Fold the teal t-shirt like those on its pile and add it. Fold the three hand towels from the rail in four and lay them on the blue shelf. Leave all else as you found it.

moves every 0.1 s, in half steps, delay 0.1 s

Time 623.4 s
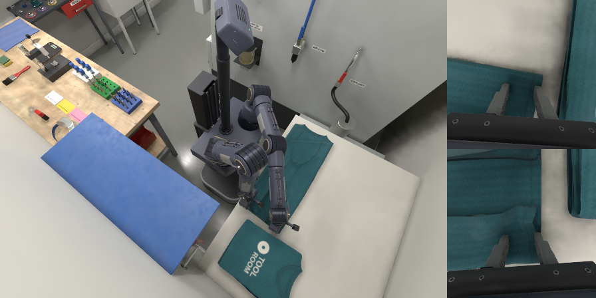C566 R534799303517598488442500418042e524664318 L569799274517598488442500418040e559720357

R500504502
hold
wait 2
R501502504500500500492 L501502506500500500494
R501502506500500500490 L502502508500500500490
R504502507500500500490 L504502509
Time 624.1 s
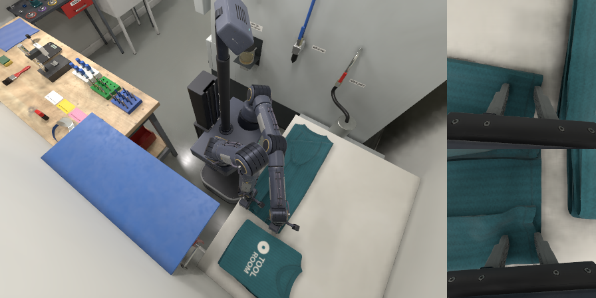C566 R534799303517598488442500418042e524664318 L569799274517598487442499418040e559720357

R504502509 L504502509502500500490
R504502509500500500490 L504502509502500500490
R504502507500500500490 L502502508500500500490
R504502507502500500490 L502502510500500500490
R504502509 L504502509500500500490
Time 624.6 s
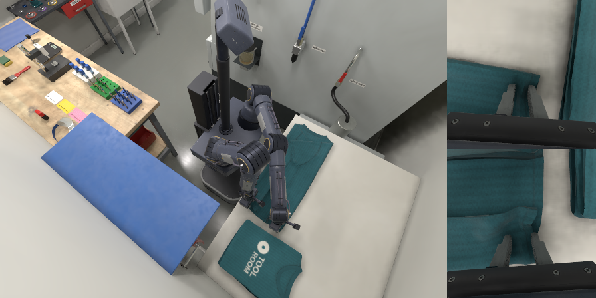C566 R535799304517598487442499419032e526664319 L570799275517598488442500418021e560718357

R504502509500500498490 L504502509
R504502509500500500490 L504502509500500500496
R504502509500500500490 L504502509
R502502508500500500493 L502502508500500500495
R502502508500500500495 L502502510
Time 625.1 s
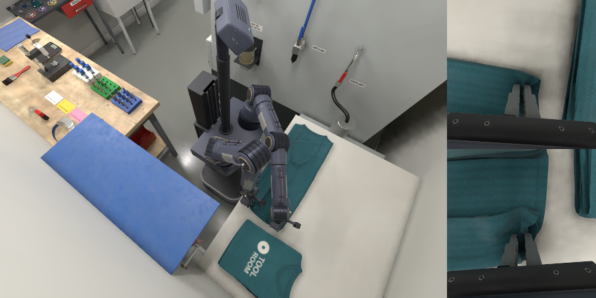C566 R536799306517598488442500419011e527664320 L571799276517598487442499418005e561716358

R502502508 L502502510
R502502508
L501502506
hold
hold
